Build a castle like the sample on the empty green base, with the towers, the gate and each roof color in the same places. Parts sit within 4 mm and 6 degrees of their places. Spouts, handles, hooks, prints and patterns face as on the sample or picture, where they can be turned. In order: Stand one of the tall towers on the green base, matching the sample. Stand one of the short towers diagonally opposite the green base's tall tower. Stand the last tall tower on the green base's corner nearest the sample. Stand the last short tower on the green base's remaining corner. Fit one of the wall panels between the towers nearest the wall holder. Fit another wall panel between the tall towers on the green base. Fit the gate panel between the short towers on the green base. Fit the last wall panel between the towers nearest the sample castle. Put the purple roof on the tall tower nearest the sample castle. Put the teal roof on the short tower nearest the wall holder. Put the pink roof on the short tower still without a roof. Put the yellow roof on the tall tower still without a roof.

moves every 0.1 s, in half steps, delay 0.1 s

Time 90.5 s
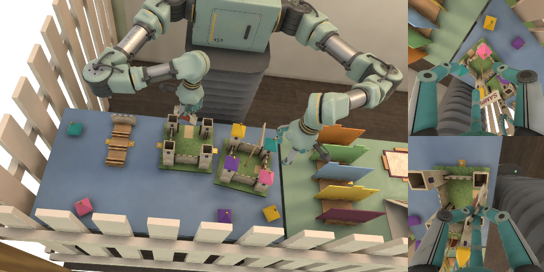C560 R515736406497600497553504585002t500488647i506504646m494504646e448690400 L593710357500600500457500410068t500542647i536479647m464479647e650664395

R510562508i494495495
R501558504
R499544502
hold
R500510502
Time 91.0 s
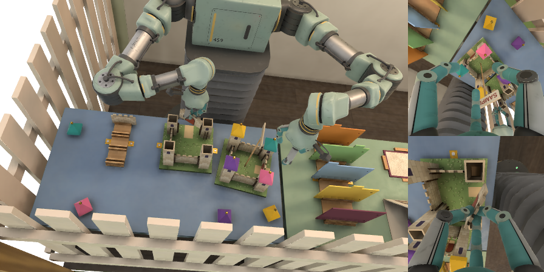C560 R518746408497600497555504584002t500488647i507504646m495505646e452697399 L593710357500600500457500410068t500542647i536479647m464479647e650664396

hold
hold
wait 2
R499496502
R497496503t501508496i493495496m508493494
hold
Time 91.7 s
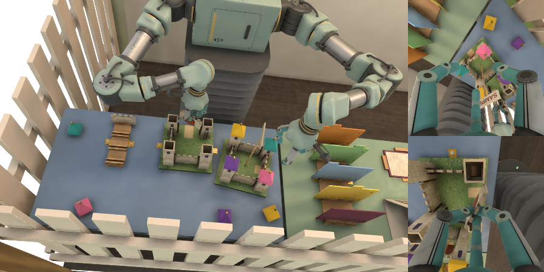C560 R518748408497600497555504584002t500488647i507504646m495505646e452699399 L593710357500600500457500410068t500542647i536479647m464479647e650664396

Rt501508496i491495495
hold
R499498502
hold
hold
R499500502500482498500
